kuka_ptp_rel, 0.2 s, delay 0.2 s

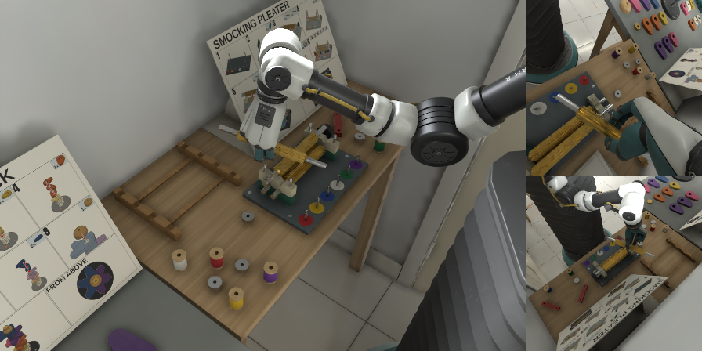R joints 28 11 86 18 -106 -75, 487 -324 127, -3 -49 -87, 26 84 -48, 18, tips 15 31 124, 23 64 126, 6 64 125, -10 42 56, -22 42 51. Torso joints 408. Base. Camera 447 419 789, 5 -70 -71, -99 -11 3

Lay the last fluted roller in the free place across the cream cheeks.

PTP_REL {A1 -2.59, A2 -0.45, A3 3.20, A4 -2.31, A5 -1.24, A6 -9.32}
GRIP(2.8)
